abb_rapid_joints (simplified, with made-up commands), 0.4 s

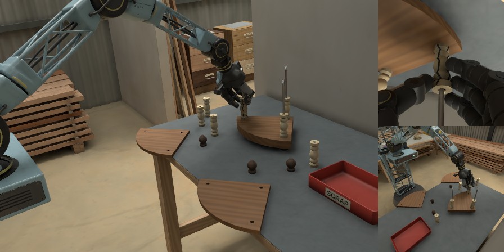R joints -13 55 -10 70 17 26 -101, 1026 137 137, 49 7 -87, -14 99 0, 24, tips 0 -23 175, 30 15 177, 0 24 178, -30 18 177. Torso joints 474. Base. Camera 31 -1014 684, 49 78 -39, 82 -57 -10
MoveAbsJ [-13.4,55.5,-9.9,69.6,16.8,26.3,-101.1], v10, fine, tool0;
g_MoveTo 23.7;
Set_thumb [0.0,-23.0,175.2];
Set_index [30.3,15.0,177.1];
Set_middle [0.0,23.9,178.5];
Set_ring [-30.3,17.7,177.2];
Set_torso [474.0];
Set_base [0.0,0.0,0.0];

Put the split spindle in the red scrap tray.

MoveAbsJ [-13.8,52.5,-10.6,68.8,15.6,30.0,-99.9], v150, fine, tool0;
g_MoveTo 8.8;
Set_thumb [0.0,-16.6,173.1];
Set_index [30.3,15.3,177.1];
Set_middle [0.0,15.4,176.5];
Set_ring [-30.3,17.2,177.0];
Set_base [0.2,0.0,0.0];
